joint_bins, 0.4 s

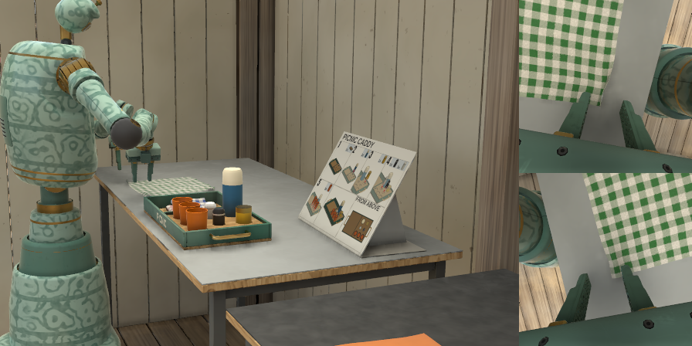R joints 32 60 -58 140 85 -94 8, 274 -179 66, 1 27 -96, 100 -1 0, 41. L joints 29 29 -57 133 88 -126 29, 274 62 65, -1 -26 -96, -100 1 1, 40. Torso joints 340. Base. Camera -321 -2605 556, 39 90 -19, 92 -39 0

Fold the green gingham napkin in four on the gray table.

166 100 124 86 162 96 123 99 154 118 136 93 148 120 122 104 128 128 128 128
